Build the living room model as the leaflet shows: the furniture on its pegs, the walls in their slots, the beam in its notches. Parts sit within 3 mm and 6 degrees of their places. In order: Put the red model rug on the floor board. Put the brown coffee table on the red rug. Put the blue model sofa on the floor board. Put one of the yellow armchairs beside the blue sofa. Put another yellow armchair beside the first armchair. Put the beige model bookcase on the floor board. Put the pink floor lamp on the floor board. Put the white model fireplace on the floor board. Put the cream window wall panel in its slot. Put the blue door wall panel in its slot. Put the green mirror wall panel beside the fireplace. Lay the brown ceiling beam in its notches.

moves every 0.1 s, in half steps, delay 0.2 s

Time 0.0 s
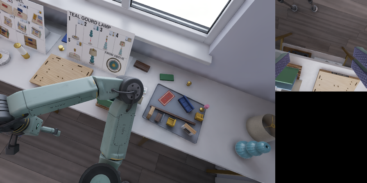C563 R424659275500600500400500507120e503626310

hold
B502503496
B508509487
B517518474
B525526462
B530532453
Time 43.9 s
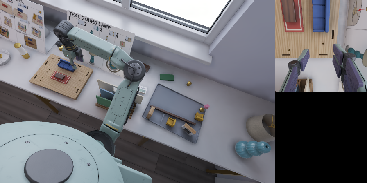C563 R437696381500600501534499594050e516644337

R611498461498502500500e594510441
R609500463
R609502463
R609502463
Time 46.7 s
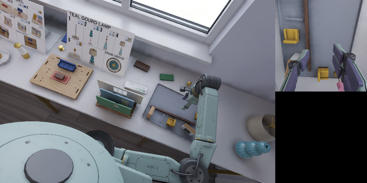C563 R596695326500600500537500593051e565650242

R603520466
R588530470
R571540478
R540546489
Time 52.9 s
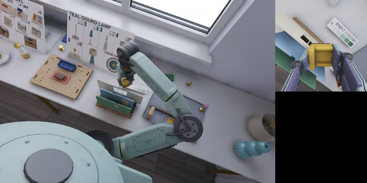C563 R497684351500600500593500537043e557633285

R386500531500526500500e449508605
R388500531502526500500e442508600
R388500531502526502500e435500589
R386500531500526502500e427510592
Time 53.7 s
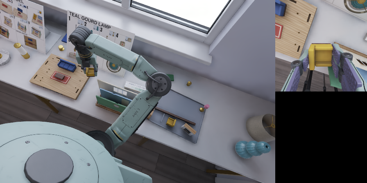C563 R449684364501600499600499501043e529634325

R386500531502520502500e400516561
R388502531502520502500e398508548
R383502533502520500500
R385506533502520500500
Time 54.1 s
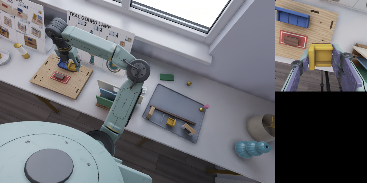C563 R425684371500600499599500486043e508636338

R388512531502518500500
R390522531502516502500
R392534530502514502500
R404548529502512502500
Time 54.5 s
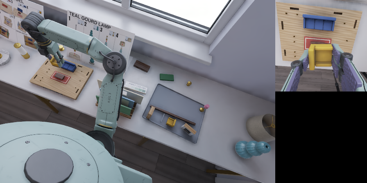C563 R401686377501600499596499473043e484637343

R421560525502510500500
R443576519
R460584513
R481578508502500502500
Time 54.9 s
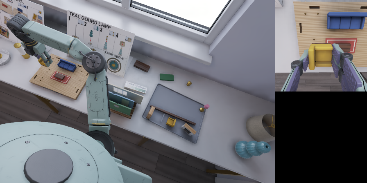C563 R383700382501600499594499466043e466644345

R494564503
R502540502
R502520502
hold
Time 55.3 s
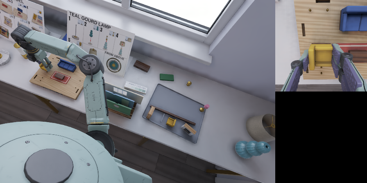C563 R382712382500600500594500466043e464650346

hold
hold
R498500496502498496500
R497500492505498495500
R497502494504498496500
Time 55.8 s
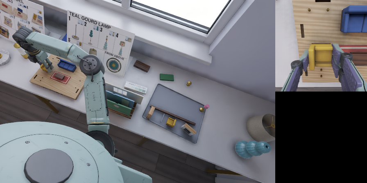C563 R382712382501600500594499466043e464651346

R500504498
R502508500
R502510500
R500510500
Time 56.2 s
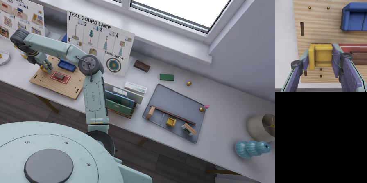C563 R381713381502600502594498467043e463650346

R500510500
R500510500
R500508500
R500504500
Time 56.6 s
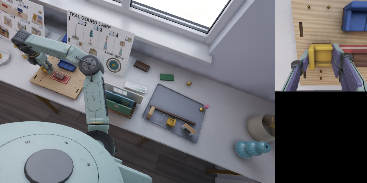C563 R381715382503600502594498467043e463651346

R500504500
hold
hold
R500504500500500498510
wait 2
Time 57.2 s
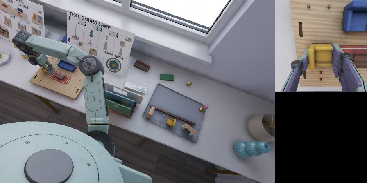C563 R381716382502600502594499467043e463652346

hold
hold
hold
hold
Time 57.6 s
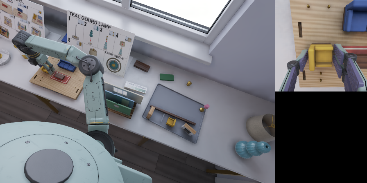C563 R381716382503600502594498467053e463652346

hold
R500474500
R502448498
R511422495
R523414493
R540414485500504500500
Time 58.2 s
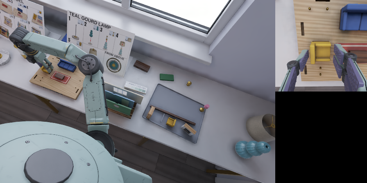C563 R382707381503600503594498467053e464647346

R557424479500508500500
R574438472500512502500
R589450466498516502500
R601466462498520500500e605472484
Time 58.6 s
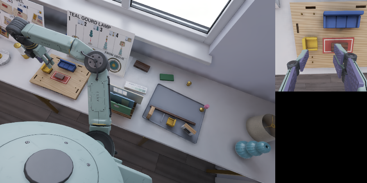C563 R393691377502600503593499463053e476637344

R606478458498522500500e611496485
R610488457498524500500e613512483
R612494457498526500500e612510475
R612498457498528500500
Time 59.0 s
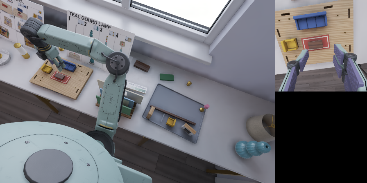C563 R414686368501600503586500449053e499635340

R614500457498530500500
R614502455498532500500
R612500457498532500500
R612500457498532500500e597504429
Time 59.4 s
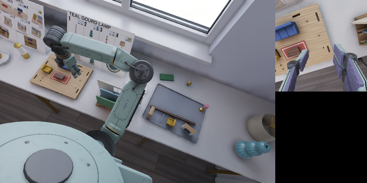C563 R440685358501600503572501430053e522634330

R612500457498532500500
R612502457496534500500
R612502457498534500500
R614502457498536500500e580516399
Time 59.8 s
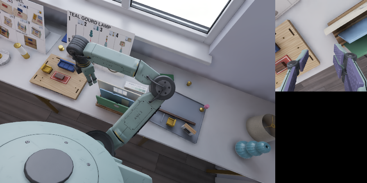C563 R460685351502600502556501417053e542634313

R614500455498536502500e573522392
R614500457498536502500e564524387
R612500457498534500500e551510377
R614500457498534500500e541508372
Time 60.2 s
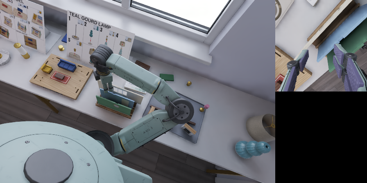C563 R486685341501600502531501405053e557638291

R612500457498534500500
R612502457500534500500
R610502457500532500500
R614500457498532500500e503516386
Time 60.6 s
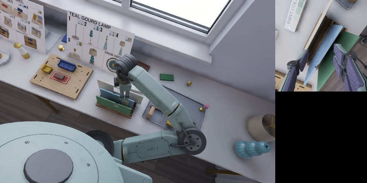C563 R509685332500600502508502400053e564641265

R610500459498530500500e492504394
R614500457498530500500e479484391
R610502457500528498500e473486402
R612504457500528498500e477504419
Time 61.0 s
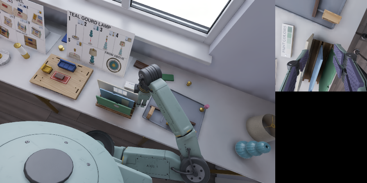C563 R529685324500600501489501401053e563643241

R610508459500526500500
R612514459498526500500
R605524460498522500500e478494449
R599538463500518498500e479492459
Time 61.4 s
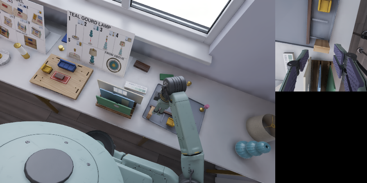C563 R553687315499600501470500405053e559646226

R591550466500516498500
R570562474500510498500
R550568482
R529568491
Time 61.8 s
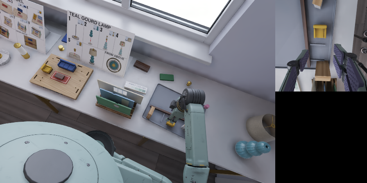C563 R571696307499600500459500409053e556648219

R512558497
R502534500
R500512500
hold
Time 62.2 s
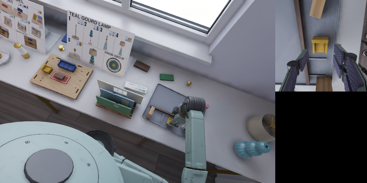C563 R575708306500600500459500409053e557653218

hold
R502514502500502500500
R504528502
R504536502
R502538502
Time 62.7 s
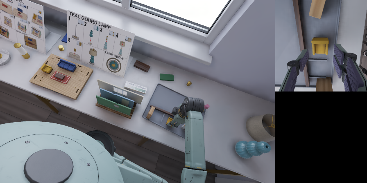C563 R575710306500600500459500409053e557654218

R500538500
R500536500
R500528500
R500518500
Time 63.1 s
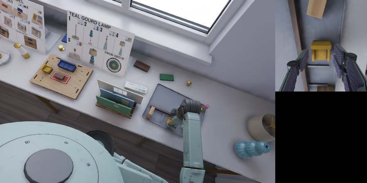C563 R575718306500600500459500409053e558658218

hold
hold
hold
R500500500498500500480
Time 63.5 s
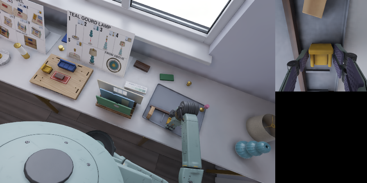C563 R575721306500600500459500409053e558659218

hold
R500500500500500500500
hold
hold
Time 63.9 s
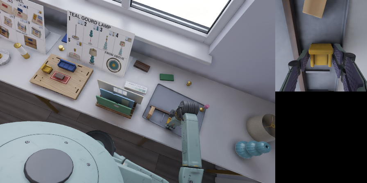C563 R575721306500600500459500409043e558659218

hold
hold
hold
hold
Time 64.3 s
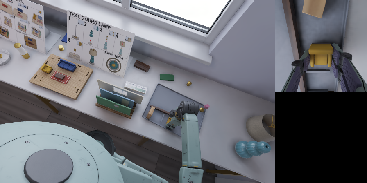C563 R575721306500600500459500409041e558659218

hold
R500476502
R496446502e498480502
R490418503
R479402508
R466402512500494500500
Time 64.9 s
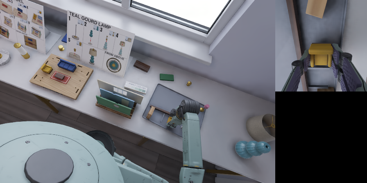C563 R575714307500600500459500409041e558655218

R454414517500490502500
R439428521500482502500
R426438526498476502500
R416452528498470500500
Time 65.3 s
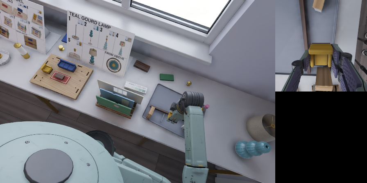C563 R567695309500600500463500407041e557645221

R410464532500466500500e512486538
R408476531500462502500e515492542
R406484531500460502500
R410492530500458502500
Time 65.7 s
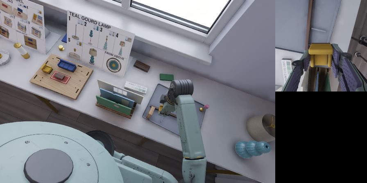C563 R550685316501600500484500401041e558641228

R412496530500458502500
R416500528500460502500
R420500527500462502500
R425500525502462502500
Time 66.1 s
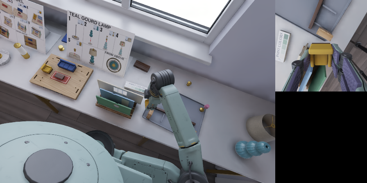C563 R531683322501600499514499401041e561638240

R425500525502460502500
R425502523500458500500
R427500524500460500500e503498573
R427500524500460502500
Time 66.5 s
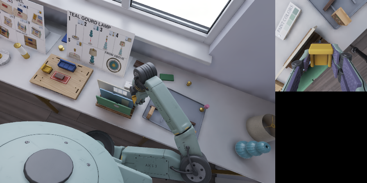C563 R515684327500600500541500409041e562636253

R427500524500460502500
R431500522500462502500
R431500522502462502500
R431500522502460500500
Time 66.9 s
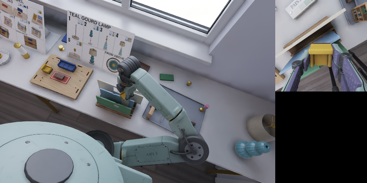C563 R500684332501600499565499424041e561635269

R431500520500460500500
R431500520500460500500
R431500520500460502500e475502578
R431500520502460502500e471504577
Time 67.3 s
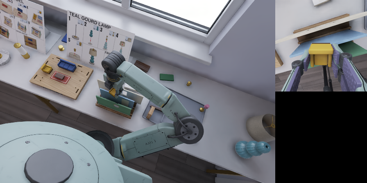C563 R486684336501600499584499446041e557633285

R433500520502462502500e467502573
R431500522500460500500e461500574
R431500520500460500500
R431500520500460500500
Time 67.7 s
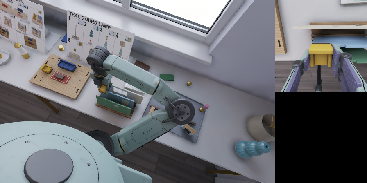C563 R471684340500600500596500472041e550633301

R431500520502462502500
R431500520502462502500
R431500520500460502500
R429500520500460500500
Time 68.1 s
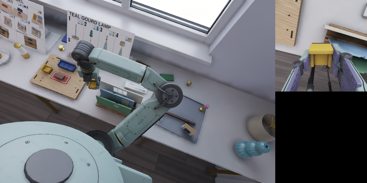C563 R457684345500600500600500500041e539633315

R425500521502460500500
R427500520502462500500
R427498520500460502500
R425500521500460502500
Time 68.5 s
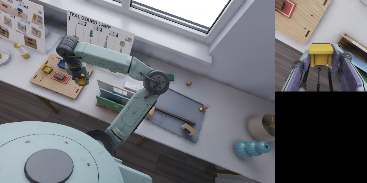C563 R440684350501600500595499532041e526634327

R423500521502460502500
R419500523502460500500e424516543
R419500523502460500500
R415502522500462502500
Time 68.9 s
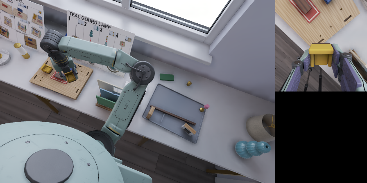C563 R426684353500600500583500555041e511636336

R413504522502462502500
R409506523502460502500
R404512527502460500500
R398522526502462500500
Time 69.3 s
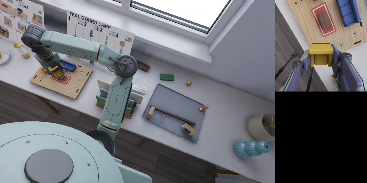C563 R408684358500600500565500576041e493639343

R398534526502464502500
R406548525502468502500
R421560523502476502500
R440576517502486502500
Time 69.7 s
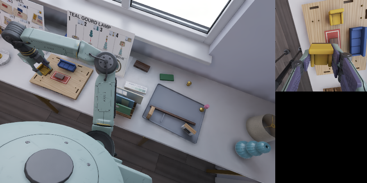C563 R388689363501600499542500591041e472644346

R460584511
R479576506
R492560501
R500540500
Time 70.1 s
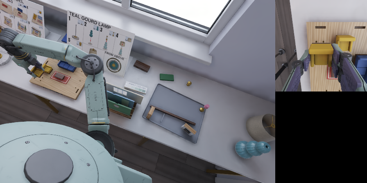C563 R376705366501600500534500594041e464652347

R502520500
R502506500
hold
hold
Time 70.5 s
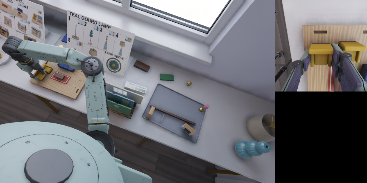C563 R376712367500600500534500594041e464655347

hold
R498500498
R498502496
R499504494500498500500
R500506498
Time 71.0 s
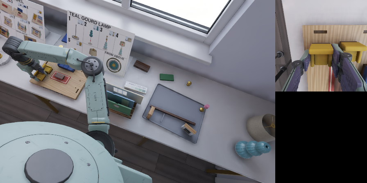C563 R376713366500600500534500594041e464655347

R500508500
R500510500
R500510500
R500508500
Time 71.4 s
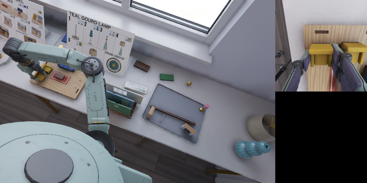C563 R376714366500600500533500594041e464655347

R500508500
R500510500
hold
hold
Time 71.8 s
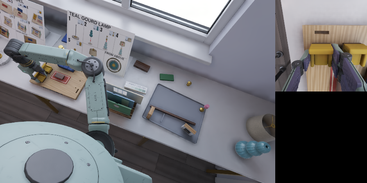C563 R376716366500600500533500594041e464656347

R500504500500500500510
hold
hold
hold
